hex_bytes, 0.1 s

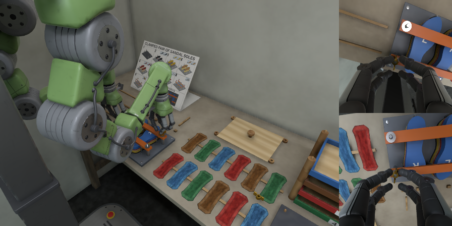R -40 605 724, 0 100 0, -69 0 72, 11, tips 19 -12 146, 18 14 147, -18 13 146, -18 -15 147. L -255 605 797, 0 100 0, 90 0 -43, 9, tips 19 14 146, 18 -11 145, -18 -14 147, -18 15 146. Base. Camera 709, -1 59 81, 100 1 0

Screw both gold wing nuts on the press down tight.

7F87FE801800800529E728008008008008008008008008008008008008008018097FD803523E79800800800800800800800800800800800800800800800
